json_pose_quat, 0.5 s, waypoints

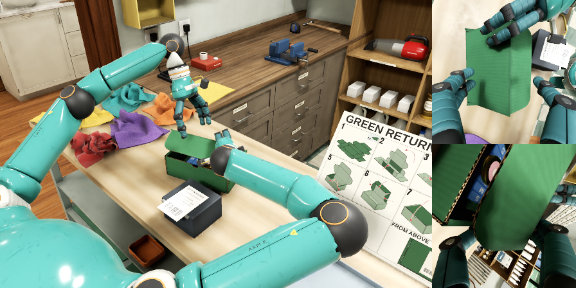R 610 -80 978, 79 40 -47, 22 53 82, 50, tips 0 -34 146, 12 33 147, -12 33 147. L 591 25 1038, -13 -35 -93, -99 -3 15, 101, tips 0 60 146, 12 -58 147, -12 -58 147. Base. Camera -128 -489 1555, 71 44 -55, 51 -86 -2
{"right": {"position": [0.610, -0.080, 0.978], "rotation": [0.350, 0.302, 0.802, 0.378], "gripper": 0.050, "thumb": [0.000, -0.034, 0.146], "index": [0.012, 0.033, 0.147], "middle": [-0.012, 0.033, 0.147]}, "left": {"position": [0.591, 0.025, 1.038], "rotation": [0.176, 0.713, -0.674, 0.077], "gripper": 0.101, "thumb": [0.000, 0.060, 0.146], "index": [0.012, -0.058, 0.147], "middle": [-0.012, -0.058, 0.147]}, "base": [0.000, 0.000, 0.000]}

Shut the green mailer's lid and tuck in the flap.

{"right": {"position": [0.610, -0.079, 0.977], "rotation": [0.350, 0.301, 0.802, 0.378], "gripper": 0.035, "thumb": [0.000, -0.032, 0.146], "index": [0.012, 0.027, 0.146]}, "left": {"position": [0.591, 0.025, 1.034], "rotation": [0.174, 0.714, -0.674, 0.080], "gripper": 0.099, "thumb": [0.000, 0.058, 0.146], "middle": [-0.012, -0.057, 0.147]}}
